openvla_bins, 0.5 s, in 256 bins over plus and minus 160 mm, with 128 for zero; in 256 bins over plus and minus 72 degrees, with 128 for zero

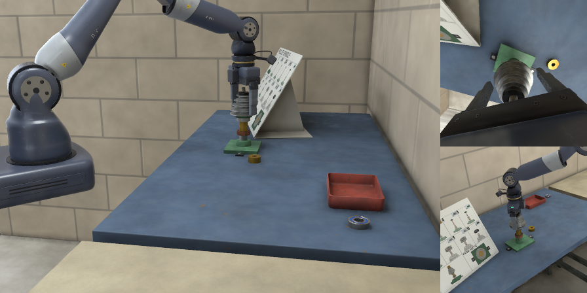R 69 -114 1369, 2 96 27, 45 23 -86, 96. Base. Camera 382, -1 -96 -27

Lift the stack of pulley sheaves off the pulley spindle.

128 131 129 128 128 128 131 128 128 128
